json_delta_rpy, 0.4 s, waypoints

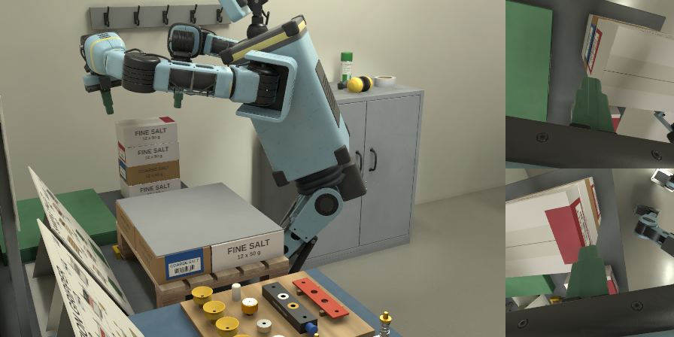R 363 34 1065, 11 10 -99, -81 -56 -15, 0. L 551 160 1067, -11 -7 -99, -82 -56 13, 0. Base. Camera -179 1845 1453, 15 -94 -31, -99 -16 -1

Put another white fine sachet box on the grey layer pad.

{"right": {"position": {"x": 1.0, "y": 1.6, "z": -0.2}, "rotation": {"roll": -0.2, "pitch": 0.0, "yaw": 0.0}}, "left": {"position": {"x": 0.7, "y": 1.5, "z": -0.6}, "rotation": {"roll": -0.2, "pitch": 0.0, "yaw": 0.0}}, "base": {"forward": -3.0, "left": -3.9, "turn_left": -1.2}}
